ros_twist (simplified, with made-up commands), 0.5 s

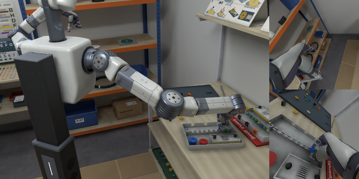R 327 -717 45, 0 0 -100, 91 41 0, 12, tips 16 28 124, 16 66 125, 7 45 62, -10 43 56, -22 42 51. L 551 297 464, 0 0 -100, -100 0 0, 96, tips 15 12 123, 21 -106 124, 4 -106 125, -13 -107 122, -28 -104 102. Base. Camera -817 -796 814, 81 40 -44, 41 -91 -6

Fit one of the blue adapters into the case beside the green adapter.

right_twist: {linear: {x: 0.000, y: 0.000, z: -0.016}, angular: {x: 0.00, y: 0.00, z: 0.00}}
right_gripper: {position: 0.000}
right_thumb: {thumb_x: 0.000, thumb_y: 0.000, thumb_z: 0.000}
right_index: {index_x: 0.000, index_y: 0.000, index_z: 0.000}
right_middle: {middle_x: 0.000, middle_y: 0.000, middle_z: 0.000}
right_ring: {ring_x: 0.000, ring_y: 0.000, ring_z: 0.000}
right_little: {little_x: 0.000, little_y: 0.000, little_z: 0.000}
left_twist: {linear: {x: 0.000, y: 0.000, z: 0.000}, angular: {x: 0.00, y: 0.00, z: 0.00}}
left_gripper: {position: 0.096}
left_thumb: {thumb_x: 0.000, thumb_y: 0.000, thumb_z: 0.000}
left_index: {index_x: 0.000, index_y: 0.000, index_z: 0.000}
left_middle: {middle_x: 0.000, middle_y: 0.000, middle_z: 0.000}
left_ring: {ring_x: 0.000, ring_y: 0.000, ring_z: 0.000}
left_little: {little_x: 0.000, little_y: 0.000, little_z: 0.000}
cmd_vel: {linear: {x: 0.000, y: 0.000}, angular: {z: 0.000}}
